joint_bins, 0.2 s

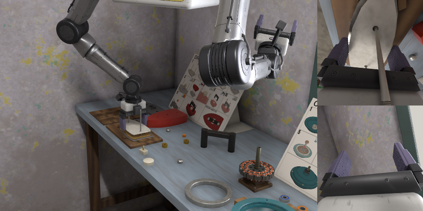R joints -51 16 4 134 9 46 14, 230 -275 514, 76 17 62, 30 -95 -12, 94. L joints -4 45 -65 95 17 -53 -51, 153 272 50, 0 0 -100, 93 -38 0, 87. Torso joints 653. Base. Camera -1003 -757 696, 74 58 -34, 62 -79 1

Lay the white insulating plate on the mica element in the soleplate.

128 128 128 128 128 128 128 255 128 127 128 127 128 129 128 221 128 128 128 128
